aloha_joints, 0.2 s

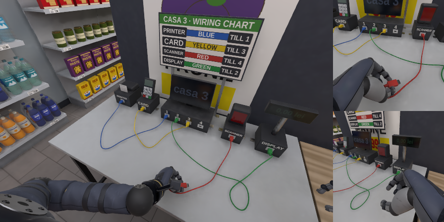R joints -20 65 20 111 107 -53 1, 441 -332 178, -3 65 -76, 98 17 10, 15, tips 14 26 124, 15 68 125, 7 43 74, -10 40 66, -21 39 59. L joints 15 45 -64 136 -10 -72 115, 379 73 51, 22 -56 -80, -92 -40 3, 5, tips 15 -33 124, 16 -60 125, 6 -44 67, -10 -40 60, -21 -40 54. Torso joints 730. Base. Head 22 40. Camera 129 32 631, 71 29 -64, 38 -93 0
[0.256, 0.788, -1.123, 2.374, -0.175, -1.257, 2.001, 0.05, 0.015, -0.033, 0.124, 0.016, -0.060, 0.125, 0.006, -0.044, 0.067, -0.010, -0.040, 0.060, -0.021, -0.040, 0.054, -0.356, 1.136, 0.353, 1.933, 1.870, -0.921, 0.015, 0.15, 0.014, 0.026, 0.124, 0.015, 0.068, 0.125, 0.007, 0.043, 0.074, -0.010, 0.040, 0.066, -0.021, 0.039, 0.059, 0.730, 0.000, 0.000, 0.000, 0.384, 0.697]

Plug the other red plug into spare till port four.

[0.277, 0.787, -1.106, 2.419, -0.136, -1.306, 1.980, 0.00, 0.016, -0.040, 0.122, 0.017, -0.053, 0.123, 0.006, -0.044, 0.064, -0.010, -0.041, 0.057, -0.021, -0.041, 0.052, -0.356, 1.135, 0.353, 1.933, 1.869, -0.921, 0.015, 0.15, 0.015, 0.026, 0.124, 0.015, 0.069, 0.125, 0.007, 0.043, 0.074, -0.010, 0.040, 0.066, -0.021, 0.039, 0.059, 0.730, 0.000, 0.000, 0.000, 0.384, 0.697]
